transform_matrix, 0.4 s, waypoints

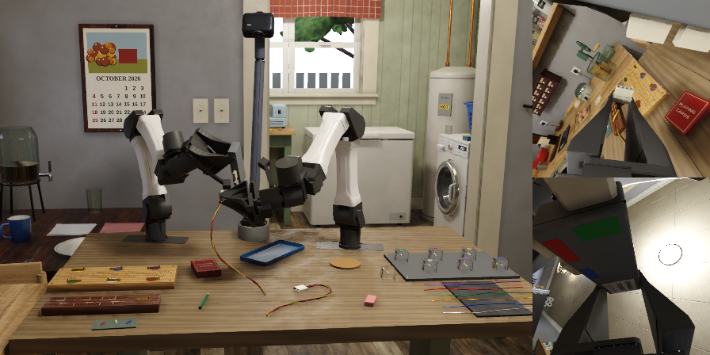R 267 -19 307, 43 79 45, -83 15 54, 45. L 344 -31 206, 12 -97 -21, -48 13 -87, 22. Camera 1764 222 537, -98 -10 -19, -10 99 0
right matrix: -0.356 -0.831 0.427 0.267 0.601 0.146 0.786 -0.019 -0.716 0.536 0.447 0.307; gripper: 0.045
left matrix: -0.872 -0.475 0.117 0.344 -0.201 0.130 -0.971 -0.031 0.446 -0.870 -0.209 0.206; gripper: 0.022

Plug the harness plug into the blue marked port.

right matrix: -0.356 -0.831 0.427 0.273 0.601 0.146 0.786 -0.021 -0.716 0.536 0.447 0.306; gripper: 0.035
left matrix: -0.854 -0.510 0.102 0.332 -0.177 0.100 -0.979 -0.026 0.489 -0.854 -0.176 0.221; gripper: 0.012
